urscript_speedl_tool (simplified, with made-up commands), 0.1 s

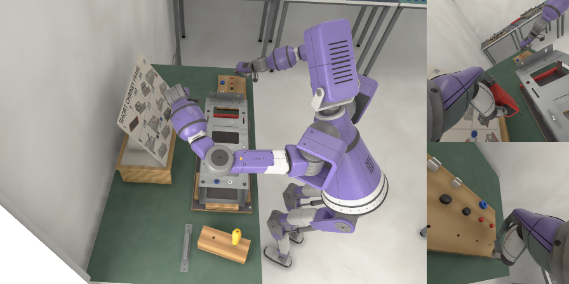R 197 1181 1429, 7 91 40, -90 -12 42, 0, tips 17 35 106, 19 54 108, 6 44 65, -10 42 57. L -90 962 950, 6 99 9, 4 9 -100, 36, tips 16 -20 124, 23 -71 125, 6 -71 125, -10 -43 55. Base. Camera 1211, 2 78 62, 100 -3 0

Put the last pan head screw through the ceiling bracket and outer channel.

right: speedl(in_tool([0.103, -0.043, -0.194, -0.07, 0.05, -0.06]), a=5)
right: rq_move(254)
right: set_thumb([0.000, 0.000, 0.000])
right: set_index([0.000, 0.000, 0.000])
right: set_middle([0.000, 0.000, 0.000])
right: set_ring([0.000, 0.000, 0.000])
left: speedl(in_tool([0.000, 0.000, 0.000, 0.00, 0.00, 0.00]), a=5)
left: rq_move(202)
left: set_thumb([0.000, 0.000, 0.000])
left: set_index([0.000, 0.000, 0.000])
left: set_middle([0.000, 0.000, 0.000])
left: set_ring([0.000, 0.000, 0.000])
set_base([0.000, 0.000, 0.00])
